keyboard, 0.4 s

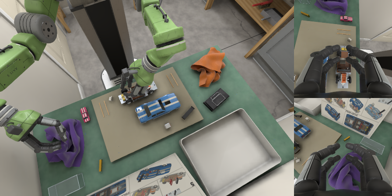R -315 493 29, 64 67 -38, -52 0 -86, 13, tips 18 -14 147, 18 14 146, -18 14 146, -18 -15 146. L -91 508 225, -57 80 -19, -43 -9 90, 14, tips 18 15 147, 18 -15 147, -18 -16 147, -18 16 147. Base. Camera 643, -3 94 35, 100 3 0

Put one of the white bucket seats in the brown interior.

L> d2 f38 w24 i1 e1 middle 0 1 0 ring 0 -1 -1
